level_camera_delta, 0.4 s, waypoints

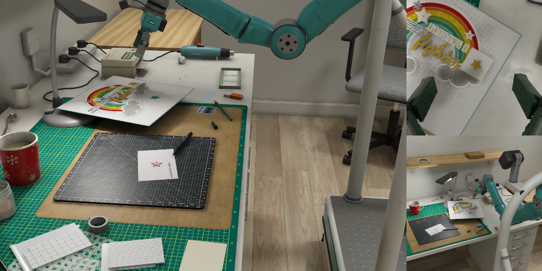R -206 452 1490, -43 90 -7, -17 0 99, 96. Camera 1344, 0 45 90, 100 0 0

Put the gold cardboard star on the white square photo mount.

done
